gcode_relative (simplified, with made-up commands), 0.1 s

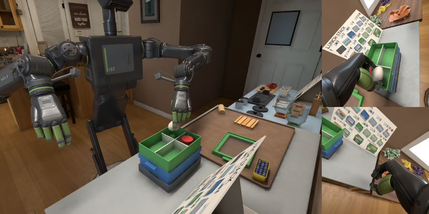R 444 -352 214, -6 1 -100, 100 1 -6, 16, tips 15 31 124, 24 62 125, 6 63 125, -10 40 66, -21 39 60. L 496 38 160, -6 -8 -99, -78 63 0, 27, tips 15 -17 124, 15 -73 125, 6 -45 62, -10 -42 56, -22 -41 51. Base. Camera 966 -382 512, -73 55 -40, 60 80 0

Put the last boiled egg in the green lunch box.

T2 G91 G1 X0.2 Y0.1 Z-10.5 A-0.1 B-0.4 C0.2 S12.0
